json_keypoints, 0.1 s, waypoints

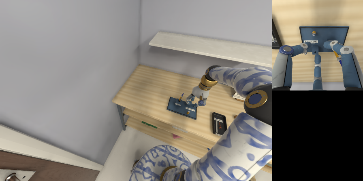R 524 -7 141, 0 0 -100, 50 87 0, 36, tips 0 -26 147, 23 13 147, -22 13 146. Base. Camera 12 183 694, 61 28 -74, 41 -91 0
{"arm": {"points": [523.7, -7.5, 260.9, 509.8, -31.4, 140.8, 537.5, 17.1, 140.9], "thumb": [0.0, -25.7, 146.5], "index": [22.6, 12.7, 146.8], "middle": [-22.4, 13.4, 146.3]}, "base": [0.0, 0.0, 0.000]}

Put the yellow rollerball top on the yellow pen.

{"arm": {"points": [515.5, -19.5, 218.6, 502.3, -43.6, 98.6, 529.8, 4.8, 98.7], "thumb": [0.0, -25.6, 146.4], "index": [22.8, 12.7, 146.8], "middle": [-22.5, 13.3, 146.3]}, "base": [-0.2, 0.9, -0.001]}
